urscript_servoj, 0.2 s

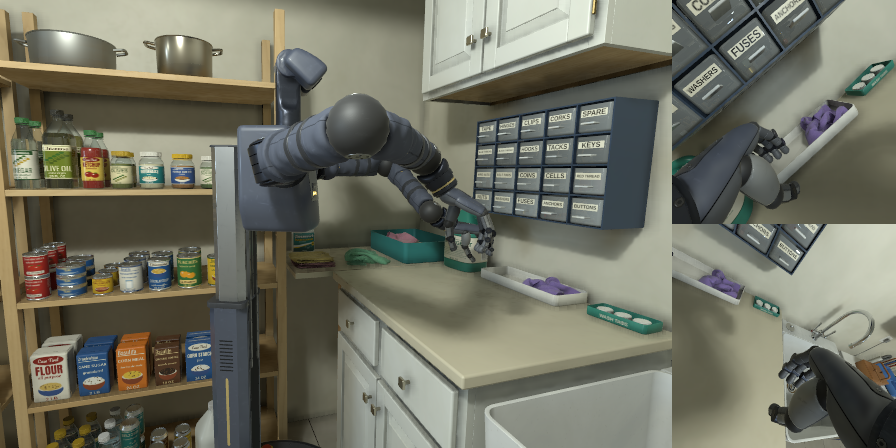R joints 104 57 -105 126 59 -71 76, 502 -195 1123, 0 0 -100, 100 1 0, 39, tips 15 20 124, 21 74 125, 4 74 125, -13 74 122, -28 76 109. L joints 94 38 -122 102 18 -63 110, 647 199 1020, 37 7 -93, -91 -17 -38, 42, tips 15 -18 124, 21 -75 126, 4 -75 126, -13 -76 122, -27 -78 110. Torso joints 808. Base. Camera 288 -1078 1286, -9 99 -13, 100 10 1
servoj([1.8194, 0.9866, -1.8252, 2.1949, 1.0300, -1.2425, 1.3224]) # right
rq_move(152) # right
set_thumb([0.015, 0.020, 0.124]) # right
set_index([0.021, 0.074, 0.125]) # right
set_middle([0.004, 0.074, 0.125]) # right
set_ring([-0.013, 0.074, 0.122]) # right
set_little([-0.028, 0.076, 0.109]) # right
servoj([1.6392, 0.6673, -2.1342, 1.7815, 0.3161, -1.0956, 1.9268]) # left
rq_move(143) # left
set_thumb([0.015, -0.018, 0.124]) # left
set_index([0.021, -0.075, 0.126]) # left
set_middle([0.004, -0.075, 0.126]) # left
set_ring([-0.013, -0.076, 0.122]) # left
set_little([-0.027, -0.078, 0.110]) # left
set_torso([0.808])
set_base([0.000, 0.000, 0.0000])

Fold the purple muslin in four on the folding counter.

servoj([1.8201, 0.9863, -1.8247, 2.1941, 1.0326, -1.2427, 1.3211]) # right
servoj([1.6007, 0.6099, -2.1273, 1.6517, 0.2547, -0.9763, 1.9208]) # left
rq_move(144) # left
set_little([-0.027, -0.078, 0.109]) # left
set_torso([0.807])
set_base([0.000, 0.000, -0.0001])
